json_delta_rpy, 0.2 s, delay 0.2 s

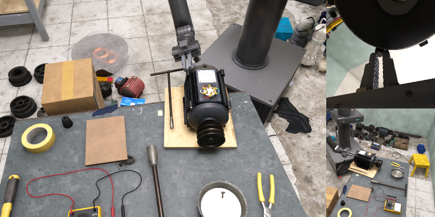R 509 -95 162, 82 57 0, -54 77 35, 9. Camera 1180 293 871, -50 -38 -78, -59 81 -1

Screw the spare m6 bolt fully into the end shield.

{"arm": {"position": {"x": 0.8, "y": -1.0, "z": -0.8}, "rotation": {"roll": 15.8, "pitch": 10.5, "yaw": 1.3}, "grip": 0.07}}
